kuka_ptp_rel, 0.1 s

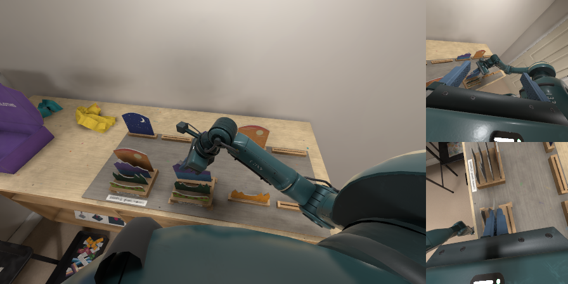R joints 22 23 -33 113 -136 83 -16, 442 -55 140, 29 50 -81, 87 -49 0, 2. L joints 54 52 -10 110 -57 82 0, 399 178 524, 11 -94 -32, -88 -24 40, 110. Torso joints 477. Base. Head -21 47. Camera 104 -28 605, 64 -24 -73, -35 -94 0

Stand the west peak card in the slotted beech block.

R: PTP_REL {A1 -0.01, A2 -0.01, A3 -0.02, A4 -0.06, A5 -0.02, A6 -0.06, A7 -0.04}
R: GRIP(0.0)
